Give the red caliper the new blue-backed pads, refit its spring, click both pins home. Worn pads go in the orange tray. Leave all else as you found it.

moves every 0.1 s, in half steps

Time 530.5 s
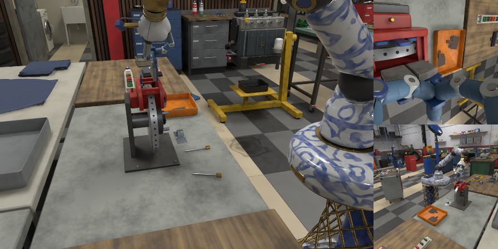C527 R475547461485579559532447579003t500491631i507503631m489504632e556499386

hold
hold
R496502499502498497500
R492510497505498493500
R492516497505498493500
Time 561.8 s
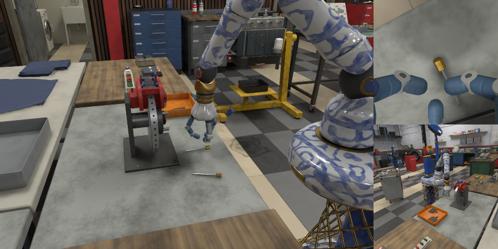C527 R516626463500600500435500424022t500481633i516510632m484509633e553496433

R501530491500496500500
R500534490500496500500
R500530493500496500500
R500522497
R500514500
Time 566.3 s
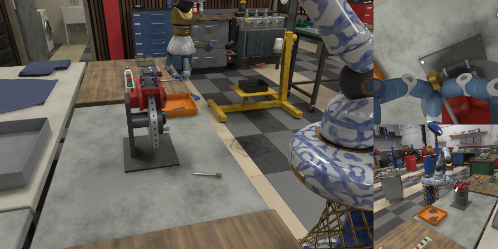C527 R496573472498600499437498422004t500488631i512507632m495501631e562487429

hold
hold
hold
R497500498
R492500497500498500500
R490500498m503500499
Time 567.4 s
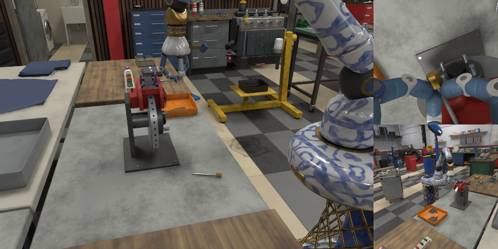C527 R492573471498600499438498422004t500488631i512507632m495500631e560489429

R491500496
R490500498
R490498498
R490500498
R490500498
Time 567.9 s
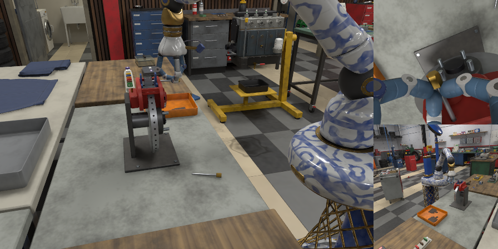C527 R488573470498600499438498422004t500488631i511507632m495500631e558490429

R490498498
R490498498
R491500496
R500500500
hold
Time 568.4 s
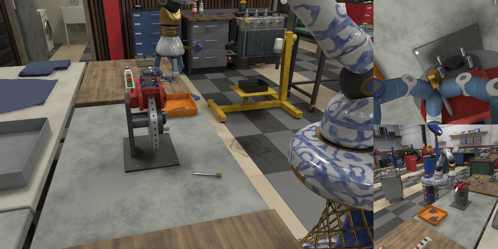C527 R487573469498600499438498422004t500488631i512507632m495500631e557491429

hold
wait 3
R501500498499500509500i496498498
R503502500496500519500t500501500i498499499m501500499
R504500501494500523500t500499500i501500500m499500500
R502500501495500521500i501500500m499501500
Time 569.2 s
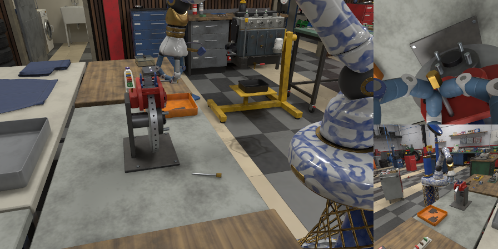C527 R487574469486599496438488422005t500488632i512507632m495501631e562487430

Rt500498500i502501500m498501500
R500498500499500504500t500497500i502501500m498501500
Rt500496500i504502500m496502500
Rm496503500
Rt500499500i501501500m493505500
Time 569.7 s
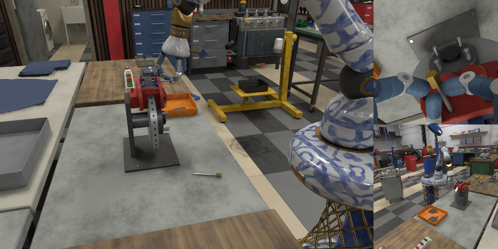C527 R487573469480598495439484422013t500483632i515509632m491503631e564485430

Ri499500500m494505501
R503498500499500502500t500500501
R504490501498500510500m498503501
R509482501492502521500t500503501i498499501m502500501
R516478502483512532500t500505500i496498500m504498500
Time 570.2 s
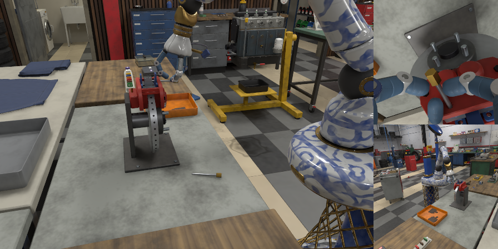C527 R488571469472596493440477423017t500484633i514509632m486508632e569483431

R522480503474524538500t500505500i496497500m504498500
R527488504468534539500t500505500i496497500m504498500
R528494502463540535500t500504500i496497500m504498500
R524502500458538532500t500505500i496498500m504498500
R520506499455536532500t500505500i496498500m504497500
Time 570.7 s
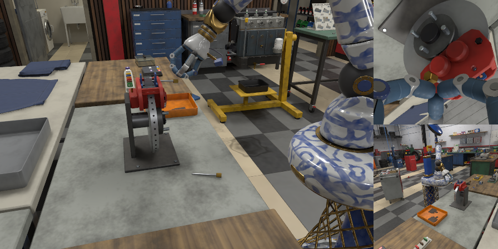C527 R493568469438576481435436458003t500491633i509505633m492505633e584476435

R514512500451534534500t500505500i496498500m504497500
R510516500451530534500t500501499i499499499m501499499
R504520501449526535500t500503498i496497497m504497497
R500522500449522535500t500504498
R499522502455520532500t500504498
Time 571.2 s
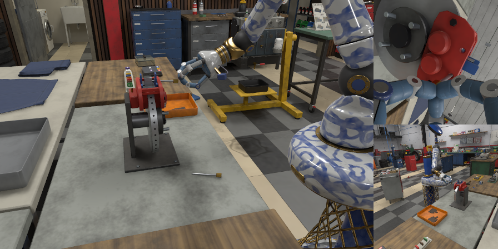C527 R495572469412541475455411511000t500493633i507504633m493504633e581481447

R498518499463516525500
R494510498477510516500
R491506496489504509500
R492502497
hold
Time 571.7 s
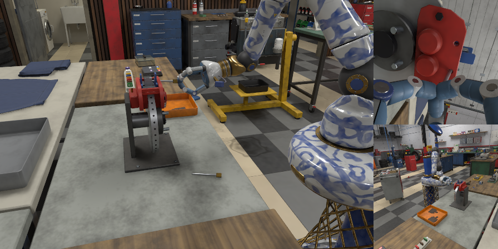C527 R494574469406523477470410532000t500494634i507504633m493504633e577487454

hold
R492500497
R489498495i497498498
R485498494t500503498m504498498
R479498492498498499500i497499499
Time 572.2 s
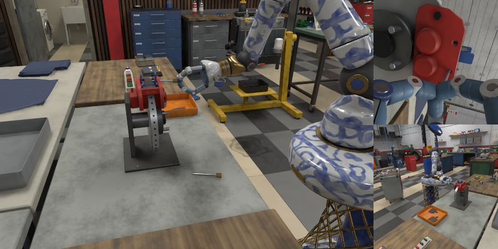C527 R493574469405523477470410532000t500494633i507504632m493504632e576487454

R474498492i497499499
R468500490t500502498
R468500490m503499498
R465498487
R460500487
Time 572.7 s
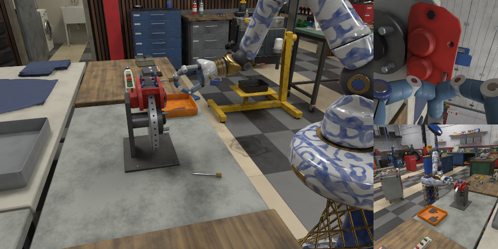C527 R489573468406523477470410533000t500493632i507503631m493503631e575487453

R468502490
R472500490
R468500490
R468500490i497500500
R472500490t500502499
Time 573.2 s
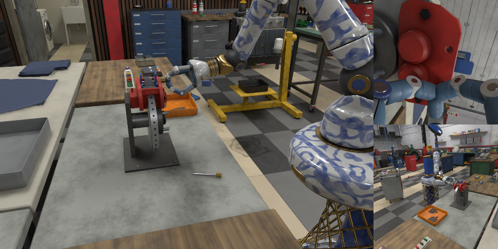C527 R483573466406523476470410533000t500493632i507503631m493503631e573488452

R477502491m503500499
R479502492
R479502492
hold
hold
R498502496t500501500i498501501m501501501
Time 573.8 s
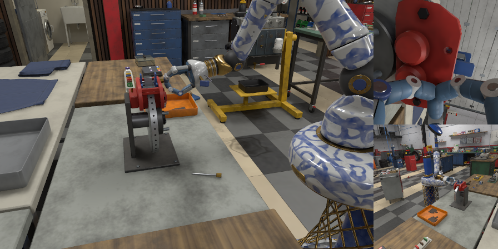C527 R482573466405523477470410533000t500493632i507503630m493503631e572488452

R517502500501498498500t500498500i501502501m499503501
R542508500506496492500t500489500i508505501m492506501
R560516491512492484500t500486501i510507501m490507500
R560536467520484468500t500490501i509505501
R554558440531476453500t500496500m495502500
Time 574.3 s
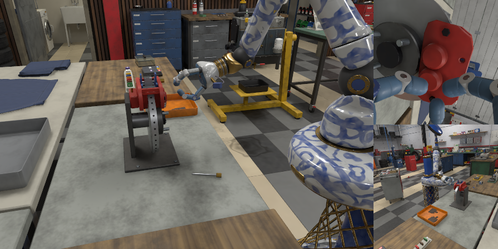C527 R493578463411537473457413523021t500480633i515510632m485510632e577484449

R553568425536472445500
R554572420539472442500
R551570421539472442500
R549568424537474443500t500501500i500499500
R546566427535474447500i499499500m501499500
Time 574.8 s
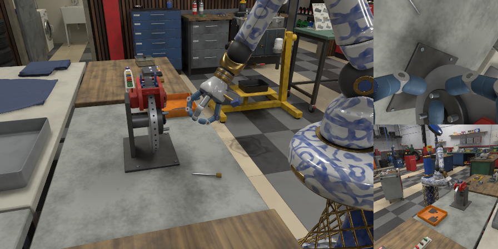C527 R509598441451583475418446481024t500480632i517510633m483510632e579478433

R543566428534474448500
R541566428533476450500
R537566433532478454500
R531566449525482464500
R521560466517488475500
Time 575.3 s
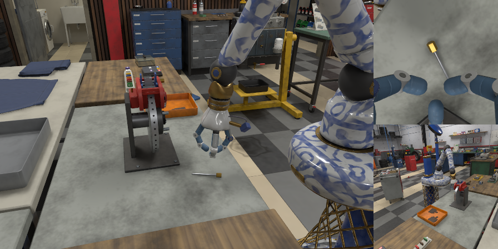C527 R521617424494600495412493453022t500481632i516509633m484510632e565484411

R510548485509494487500
R502536494
R501518498
R501504498
hold
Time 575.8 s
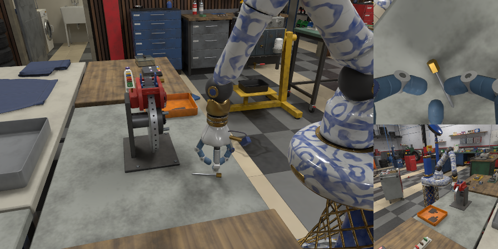C527 R523625422500600499413500451022t500481632i516509633m484510632e558490407

hold
R499512502
R499524502
R499530502
R499532502e477522498
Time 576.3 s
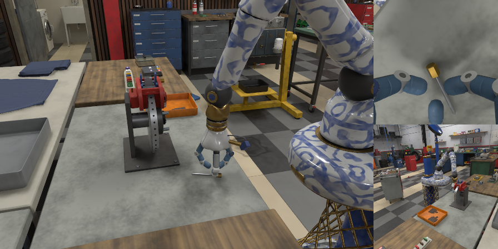C527 R523629423500600499413500450022t500481632i516509633m484510632e555493408

R499526502502498501500e481520496
R500520500e486514502
R500514500500500500500e491510506
R500510500t500502500i498499500m502499500e494506505
R500504500500502500500t500505500i496497500m504498500
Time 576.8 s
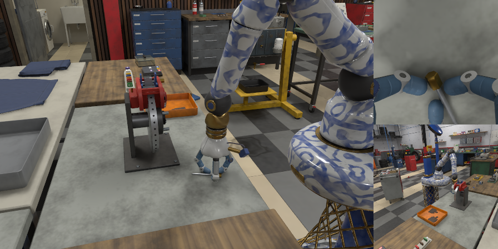C527 R523635423500600500413500450021t500481632i516509632m484509632e551496409

hold
R500502500500502500500t500504501i496498501m504498501
R500502500500502500500t500498501i496498501m503498501
R500502500500502500500i501500500m504497500
R500502500500502500500t500498500m504497500
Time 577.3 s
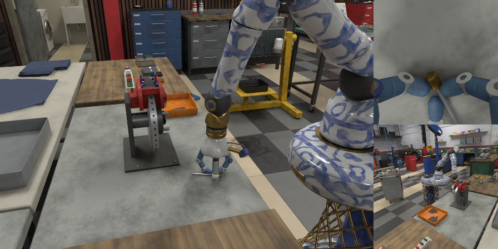C527 R523634423500600500413500452013t500484632i512507633m489506633e551496408

R500504500500504500500i501501500m505497500
hold
Rm504498500
Rm501500500
Rt500503499i495498498m504498497
